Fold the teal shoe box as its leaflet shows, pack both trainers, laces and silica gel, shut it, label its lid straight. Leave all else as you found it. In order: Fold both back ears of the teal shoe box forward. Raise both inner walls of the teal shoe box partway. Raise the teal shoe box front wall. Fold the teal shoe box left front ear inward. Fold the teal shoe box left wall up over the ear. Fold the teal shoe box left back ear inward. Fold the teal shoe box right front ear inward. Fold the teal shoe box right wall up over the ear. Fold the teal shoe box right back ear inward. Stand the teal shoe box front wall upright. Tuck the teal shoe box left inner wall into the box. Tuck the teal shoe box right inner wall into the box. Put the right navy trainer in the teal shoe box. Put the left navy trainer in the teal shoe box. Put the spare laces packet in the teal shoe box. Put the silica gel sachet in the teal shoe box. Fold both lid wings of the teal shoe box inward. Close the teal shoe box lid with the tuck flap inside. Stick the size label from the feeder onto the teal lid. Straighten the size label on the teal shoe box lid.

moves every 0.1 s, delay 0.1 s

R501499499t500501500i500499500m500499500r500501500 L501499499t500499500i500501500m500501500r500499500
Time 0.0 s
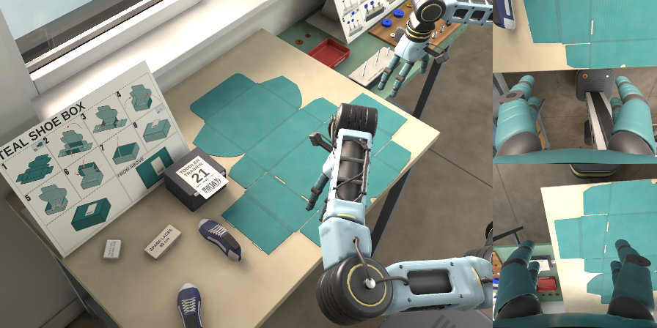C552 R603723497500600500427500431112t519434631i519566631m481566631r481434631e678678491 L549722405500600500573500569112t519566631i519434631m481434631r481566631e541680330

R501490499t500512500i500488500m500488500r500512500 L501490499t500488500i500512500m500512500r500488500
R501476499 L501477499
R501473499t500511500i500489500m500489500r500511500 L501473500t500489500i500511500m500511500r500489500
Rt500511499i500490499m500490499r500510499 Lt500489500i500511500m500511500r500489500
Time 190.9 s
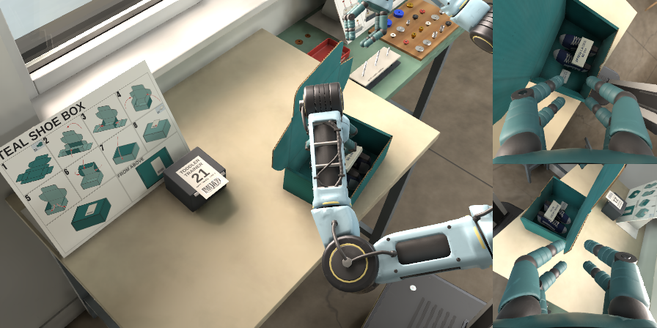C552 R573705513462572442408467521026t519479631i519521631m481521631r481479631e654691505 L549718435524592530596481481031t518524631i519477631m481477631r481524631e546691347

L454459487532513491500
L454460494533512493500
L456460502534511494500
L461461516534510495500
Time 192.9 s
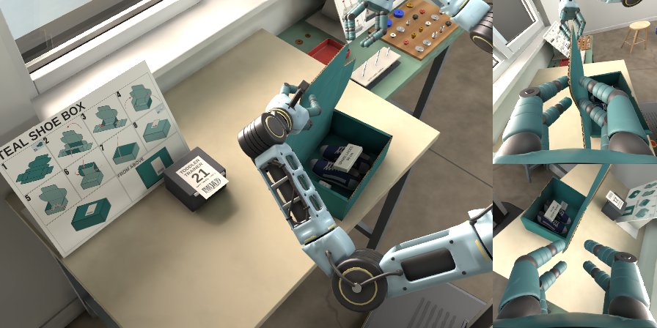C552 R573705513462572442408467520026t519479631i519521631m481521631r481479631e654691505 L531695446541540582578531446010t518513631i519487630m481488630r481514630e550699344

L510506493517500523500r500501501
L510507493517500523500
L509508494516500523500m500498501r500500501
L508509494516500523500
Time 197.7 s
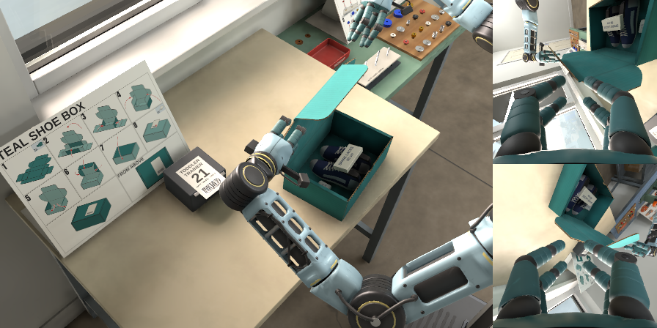C552 R573705513460571443508441420026t519479631i519521631m481521631r481479631e656692505 L523699425545534582462591483025t518521631i519479631m481479631r481521631e556704334

R501500499511481515500 L491501495507520531500
R502499499511481515500 L491501495507521531500
R502499499511482515500 L490501495506520531500
R502499499511482515500 L490502496506520530500
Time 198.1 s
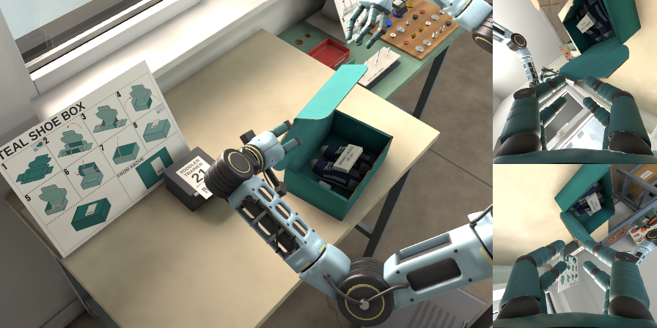C552 R573705513460571442537455419026t519479631i519521631m481521631r481479631e656692505 L519700423550546573429570504025t518521631i519479631m481479631r481521631e551699339

R502500499511481515500 L490503497507521530500
R502500499511481515500 L490504498507521530500
R502500500511481515500 L489505500507521530500
R502499499511481515500 L489506501506521530500
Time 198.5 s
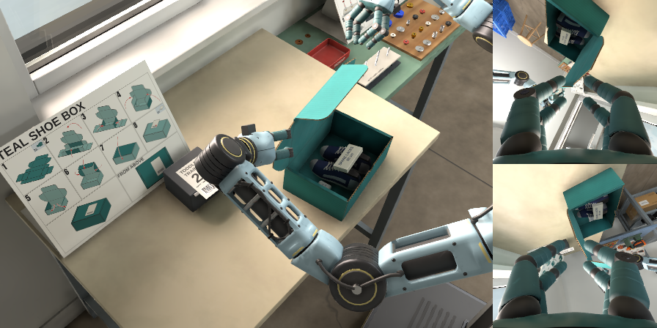C552 R574705513460572443562475426026t519479631i519521631m481521631r481479631e656692505 L515702422549559565413539530025t518521631i519479631m481479631r481521631e548694343

R502499499511481514500 L490507503506522530500
R502499499510482513500 L491508503506521528500
R502499499507488509500 L494506503504515520500
hold
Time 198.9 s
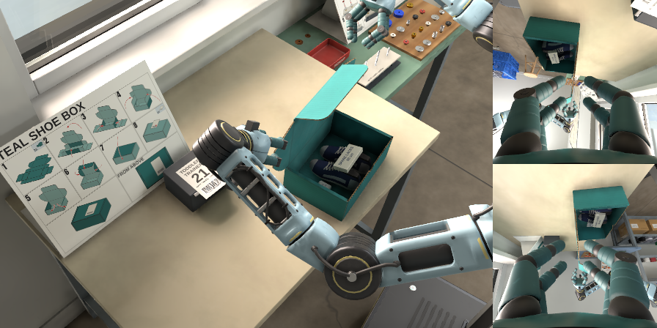C552 R574705513461572443580496440026t519479631i519521631m481521631r481479631e656692505 L511705423542570558416505555025t518521631i519479631m481479631r481521631e546691347

hold
hold
hold
hold
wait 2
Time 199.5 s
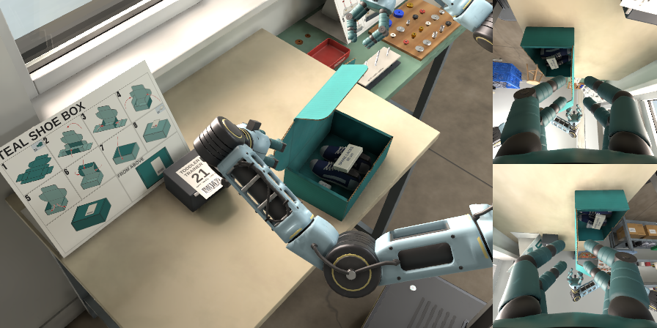C552 R574705513461572443582499442026t519479631i519521631m481521631r481479631e656692505 L510705424540572557418501557025t518521631i519479631m481479631r481521631e545690347

L502499499
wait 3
R499508491501500502500 L508508504501500501500t500499500i500502500m500501500r500499500
R497516482502500503500t500504499i500494498m500493498r500507498 L514516509502501503500t500496499i500507498m500507498r500494498
R494522477502500503500t500502500i500498500m500498500r500502500 L517522513t500499500i500501500m500501500r500499500
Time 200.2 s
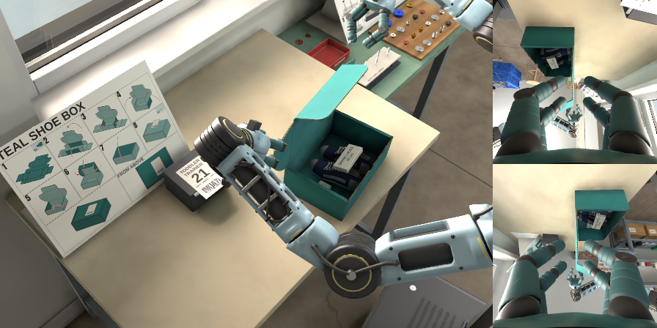C552 R574706513460572443582500442026t519479631i519521631m481521631r481479631e657692505 L511706424540572557418500557025t518520631i519479631m481479631r481521631e546691347

R491523478t500506499i500491498m500491498r500509498 L516522515502500502500r500499500
R489523480t500499501i500502501m500502501r500498501 L515523517m500498501
R488522482t500499501i500502501 L513522517i500499500
R492515487 L510515512
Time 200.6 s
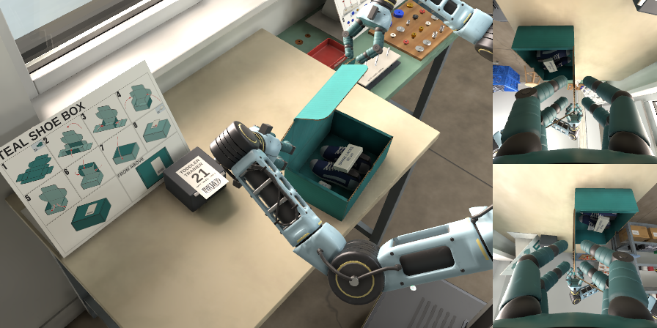C552 R571714505459572444582503442016t519483630i519515630m481515630r481485630e658698502 L517714429538572558418497558022t518519631i519481631m481481631r481519631e548696347

hold
hold
L501500499
hold
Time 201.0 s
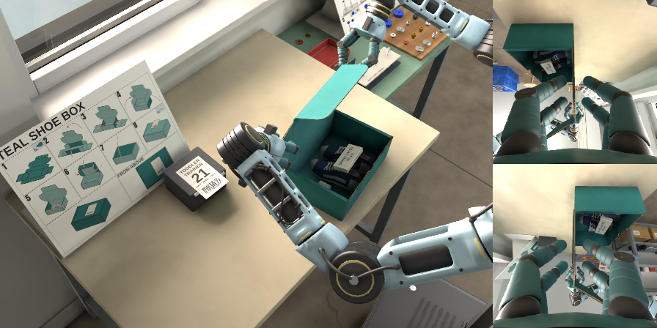C552 R569718502459572444582503442022t519481631i519519631m481519631r481481631e658700501 L519718433538572558418497558022t518519631i519481631m481481631r481519631e550698348

hold
hold
hold
Rt500506500i500496500m500495500r500505500 Lt500495500i500504500m500506500r500496500
hold
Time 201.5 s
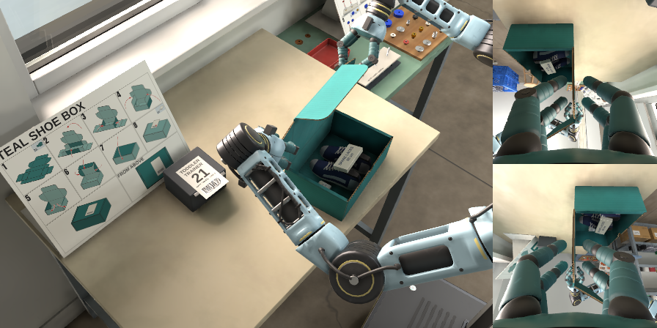C552 R569718502458572444582503442022t519481631i519519631m481519631r481481631e658700501 L519718433538572558418497558022t518519631i519481631m481481631r481519631e550698348

Rt500506500i500496500 Lt500495500i500504500m500506500r500496500
Rt500506500i500496500m500495500r500505500 Lt500495500i500504500m500506500r500496500
Rt500506500i500496500m500495500r500505500 Lt500495500i500504500m500506500r500496500
Rt500506499i500496500m500495500r500505500 Lt500495500i500504500m500506500r500496500
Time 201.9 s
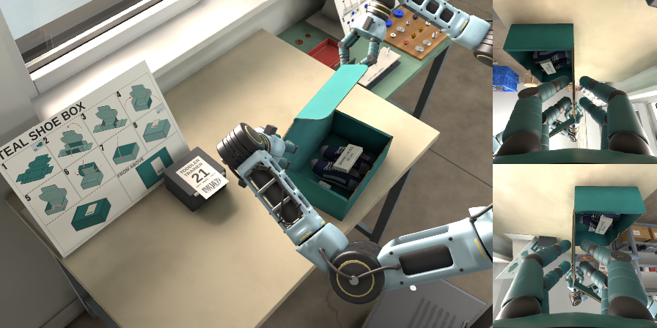C552 R569718502458572444582503442010t519488631i519515631m481514631r481486631e658700501 L519718433538572558418497558012t518513631i519485631m481487631r481515631e550698348

Rt500506499i500496500m500495500r500505500 Lt500495500i500504500m500506500r500496500
Rt500500499i500496500m500495500r500505500 Lt500495500i500504500m500506499r500496500
Rt500499500i500496500m500495500r500505500 Lt500497500i500504500m500501499r500496500
Rt500503499i500497499m500497499r500503499 Lt500500499i500504500r500496500
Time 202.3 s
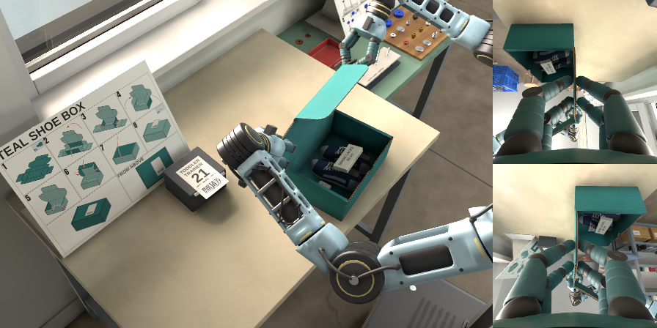C552 R569718502458572444582503442001t519493631i519511631m481509631r481491631e658700501 L519718433538572558418497558002t518508632i519490631m481492632r481510631e550698348

Rt500509496i500489494m500489494r500512493 Li500499500r500495500
Rt500514493i500481490m500481489r500520488 Lt500493497i500507497m500511496r500493497
Rt500514492i500479488m500479487r500521487 Lt500487494i500515492m500519491r500486492
Rt500513493i500480489r500520489 Lt500484492i500522487m500525486r500479487
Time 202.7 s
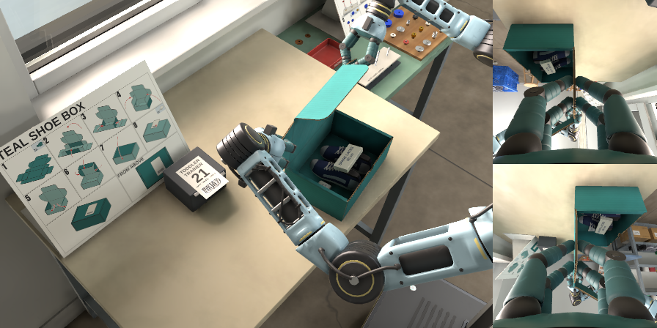C552 R569718502459572444582503442000t519494630i519508630m481507631r481493630e658700500 L519718433538572558418497558000t518507631i519491631m481492631r481507631e550698348

Lt500485493i500522488
Rt500513494
R502499498500503501500 L502499498500497500500i500521489m500523487
R505499496500509501500 L505499496500492500500e503503486
R507499494500515501500 L508499495500485500500
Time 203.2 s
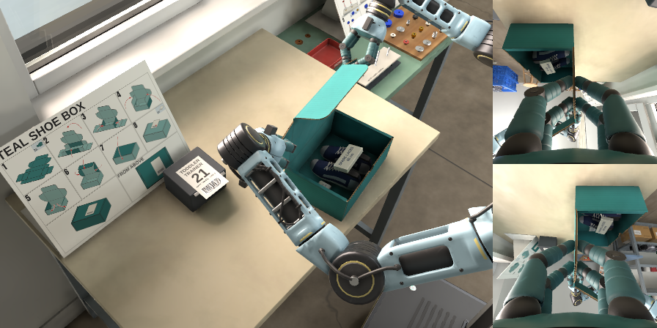C552 R569718502457572445580503441000t519495630i519508630m481507630r481493630e658700500 L519718433537572559417497556000t518505630i519492630m481493631r481506630e550698347

R509499492500520500500 L511499494501481499500
R509499490499522500500 L512499493501478499500
R509500490499522501500 L513500494501477499500
R508500489499522501500 L513500496501477499500
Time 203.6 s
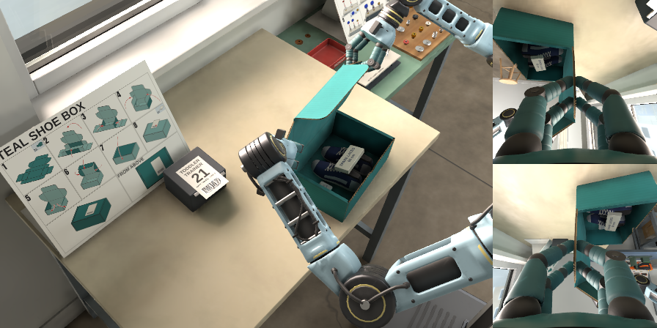C552 R571718500445572457564503423000t519494630i519508630m481507630r481494630e668705499 L522718431523572566406497535000t518506631i519492630m481493631r481506630e553702338

R507500489499522501500 L513500497501478499500
R506500488499523501500 L513500498501478499500i500520489r500481489
R505500488498523501500 L513500499501477499500
R505500487498523501500 L513500500501477499500
